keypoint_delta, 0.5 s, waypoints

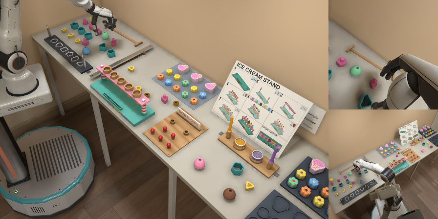R -392 1065 1805, 0 100 -1, 75 1 66, 84, tips 21 13 177, 34 119 178, 9 119 178, -14 57 94, -31 55 85. Base. Camera 1204, 0 70 71, 100 0 0

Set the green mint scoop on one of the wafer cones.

R479543615499503501506499507t500500500i500500500r500500500l500500500
